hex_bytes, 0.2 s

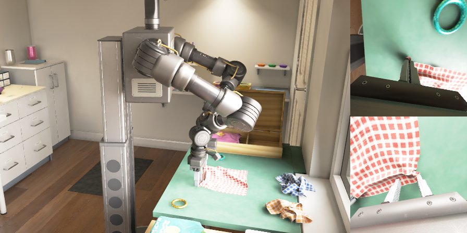R 104 729 1354, 1 100 0, -31 0 -95, 42. L 142 720 1520, 0 100 0, 97 0 -25, 2. Base. Camera 742, 0 31 95, 100 -1 0

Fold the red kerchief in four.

8008008008027FD80D9E8800800800800800800F82800800800
